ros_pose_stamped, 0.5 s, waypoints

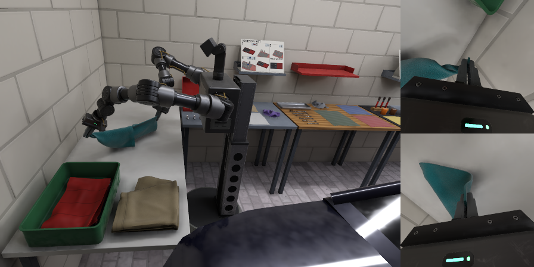R 419 -208 919, 34 -1 -94, -88 33 -32, 3. L 768 191 1000, 58 -8 -81, 79 30 53, 4. Base. Camera 346 1347 1626, -14 -87 -46, -99 12 7
right_pose: {position: {x: 0.4187, y: -0.2085, z: 0.9194}, orientation: {x: -0.567, y: 0.805, z: -0.105, w: 0.138}}
right_gripper: {position: 0.0030}
left_pose: {position: {x: 0.7676, y: 0.1913, z: 0.9998}, orientation: {x: 0.574, y: 0.760, z: 0.148, w: 0.267}}
left_gripper: {position: 0.0042}
base: {forward: 0.0000, left: 0.0000, turn_left: 0.000}

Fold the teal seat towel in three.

right_pose: {position: {x: 0.3832, y: -0.1643, z: 0.8606}, orientation: {x: -0.554, y: 0.821, z: -0.072, w: 0.115}}
right_gripper: {position: 0.0003}
left_pose: {position: {x: 0.7571, y: 0.2089, z: 0.9512}, orientation: {x: 0.580, y: 0.764, z: 0.135, w: 0.247}}
left_gripper: {position: 0.0031}
base: {forward: 0.0001, left: 0.0000, turn_left: 0.001}
